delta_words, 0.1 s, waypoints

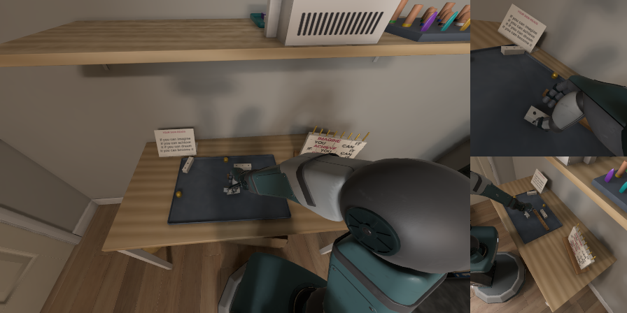R -10 620 372, -23 97 -3, -13 0 99, 34, tips 15 22 125, 24 72 126, 6 72 126. Base. Head 26 49. Camera 1437, 0 75 66, 100 0 0

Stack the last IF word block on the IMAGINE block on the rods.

R right 1 down 6 near 1 tipaway 0 open 1t500500500i500500500 B500500500
